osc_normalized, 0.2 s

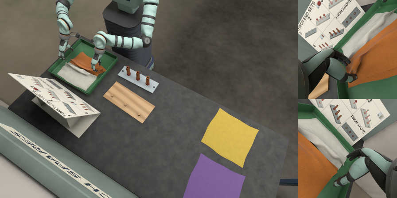R 585 -112 78, -3 0 -100, 100 -4 -3, 75, tips 13 -4 104, 18 83 105, 3 83 105. L 557 100 45, 0 0 -100, -100 -5 0, 36, tips 13 -13 105, 18 -61 105, 3 -63 106. Base. Camera 1015 725 1028, -38 -19 -91, -48 88 2

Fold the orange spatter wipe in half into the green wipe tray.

[0.001, -0.002, 0.085, -0.002, -0.013, 0.000, -0.86, 0.000, 0.000, 0.000, 0.000, 0.000, 0.000, 0.000, 0.000, 0.000, -0.022, -0.008, 0.003, -0.005, -0.028, 0.024, 0.30, 0.000, -0.013, 0.000, 0.000, 0.015, 0.000, 0.000, 0.021, 0.000, 0.000, 0.000, 0.000]
